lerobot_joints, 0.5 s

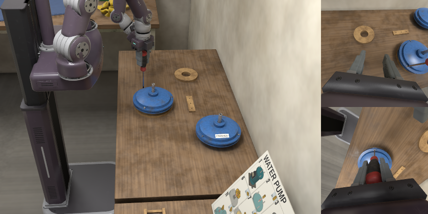R joints -46 23 35 92 0 32 97, 326 84 196, -1 -1 -100, 78 62 -1, 31. L joints 37 23 48 123 133 55 -15, 367 250 170, 68 -25 -69, -34 -94 0, 48. Torso joints 809. Base. Camera 261 -1403 1080, 8 79 -61, 100 -9 2
{"right_j1.pos": -45.8, "right_j2.pos": 22.9, "right_j3.pos": 34.7, "right_j4.pos": 91.7, "right_j5.pos": -0.3, "right_j6.pos": 31.5, "right_j7.pos": 97.4, "right_grip.pos": 33, "left_j1.pos": 36.5, "left_j2.pos": 23.3, "left_j3.pos": 47.9, "left_j4.pos": 122.7, "left_j5.pos": 132.7, "left_j6.pos": 54.8, "left_j7.pos": -14.5, "left_grip.pos": 51, "t1.pos": 808.8, "forward.pos": 0.0, "left.pos": 0.0, "turn_left.pos": 0.0}

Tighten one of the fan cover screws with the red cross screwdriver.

{"right_j1.pos": -45.4, "right_j2.pos": 23.3, "right_j3.pos": 34.7, "right_j4.pos": 91.4, "right_j5.pos": -0.1, "right_j6.pos": 31.0, "right_j7.pos": 141.2, "right_grip.pos": 1, "left_j1.pos": 36.6, "left_j2.pos": 23.3, "left_j3.pos": 47.9, "left_j4.pos": 122.6, "left_j5.pos": 132.6, "left_j6.pos": 54.7, "left_j7.pos": -14.5, "left_grip.pos": 51, "t1.pos": 808.6, "forward.pos": 0.1, "left.pos": 0.0, "turn_left.pos": 0.0}
